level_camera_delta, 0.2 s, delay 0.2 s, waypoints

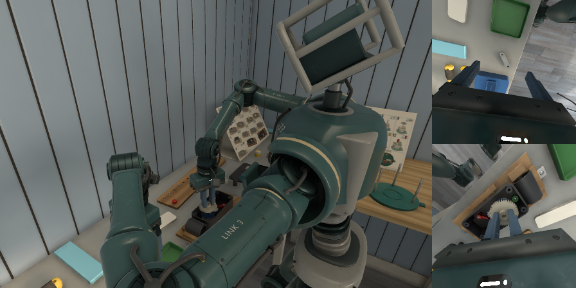R -23 551 691, 1 100 -1, -85 0 -53, 19. L -173 466 426, 1 100 0, 85 0 -53, 99. Base. Camera 1494, 0 43 90, 100 -1 0

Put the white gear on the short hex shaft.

R500508501500501500482 L500499500499501500500 B500500500
